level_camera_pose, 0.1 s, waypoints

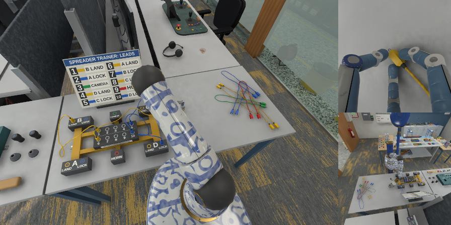R 72 768 571, 62 71 33, -63 71 -33, 21, tips 0 -20 147, 17 7 145, -17 6 145. Base. Camera 1585, 0 81 58, 100 0 0
R518692393562571533437571467021t500500500i500500500m500500500 B500500500

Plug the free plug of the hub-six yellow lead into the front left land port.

R518693393562571533437571467023t500501500i501503501m499503501
